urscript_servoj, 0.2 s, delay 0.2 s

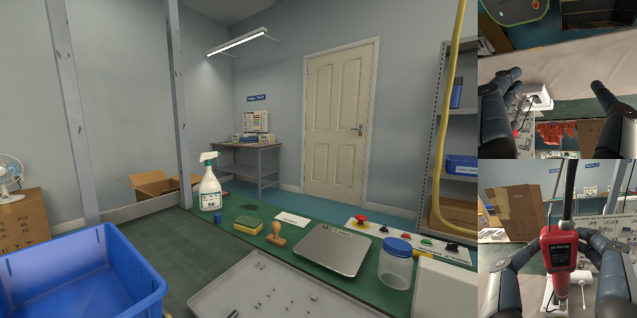R joints -57 -16 122 -27 -22 119, 442 100 1078, 99 11 -9, 11 -99 0, 46, tips 0 -29 144, 12 34 147, -12 33 146. L joints 4 -44 144 -34 -75 -103, 266 280 924, 25 -7 -97, 28 96 0, 107, tips 0 63 145, 12 -62 147, -12 -61 147. Torso joints 669. Base. Camera 1039 -882 1139, -71 -69 -18, -69 72 -3
servoj([-0.9864, -0.2830, 2.1325, -0.4637, -0.3901, 2.0748]) # right
rq_move(163) # right
set_thumb([0.000, -0.029, 0.144]) # right
set_index([0.012, 0.034, 0.147]) # right
set_middle([-0.012, 0.033, 0.146]) # right
servoj([0.0721, -0.7638, 2.5170, -0.5882, -1.3004, -1.7979]) # left
rq_move(39) # left
set_thumb([0.000, 0.063, 0.145]) # left
set_index([0.012, -0.062, 0.147]) # left
set_middle([-0.012, -0.061, 0.147]) # left
set_torso([0.669])
set_base([0.000, 0.000, 0.0000])

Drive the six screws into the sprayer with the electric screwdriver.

servoj([-0.9885, -0.2859, 2.1238, -0.4682, -0.3942, 2.0796]) # right
rq_move(192) # right
set_thumb([0.000, -0.005, 0.136]) # right
set_index([0.012, 0.007, 0.139]) # right
set_middle([-0.012, 0.008, 0.139]) # right
servoj([0.0760, -0.7628, 2.5185, -0.5859, -1.3003, -1.8024]) # left
set_index([0.012, -0.061, 0.146]) # left
set_middle([-0.012, -0.062, 0.147]) # left
